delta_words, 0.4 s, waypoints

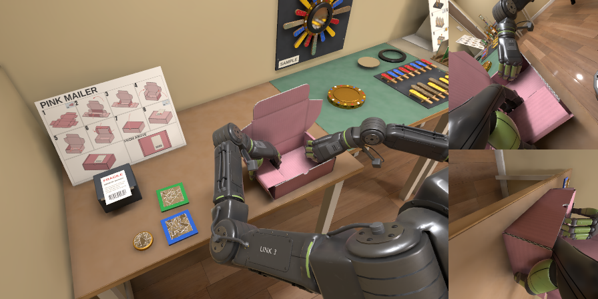R 256 765 749, -24 64 73, -86 21 -47, 4, tips 15 36 124, 19 56 126, 3 54 125, -13 51 121, -27 51 109. L 79 734 642, 5 100 4, -91 6 -42, 62, tips 15 3 124, 21 -75 126, 4 -74 126, -12 -78 122, -27 -80 109. Base. Camera 786, -5 70 71, 100 8 0

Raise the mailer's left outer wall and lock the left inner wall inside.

R right 4 down 12 tipaway 2 close 4t503527488i500485494m501494497r501497499l500500500 L left 7 down 22 away 3 tipaway 2 cw 5 tipleft 9 close 9t500498500i500505500m500509500r500499500l500499500 B500500500
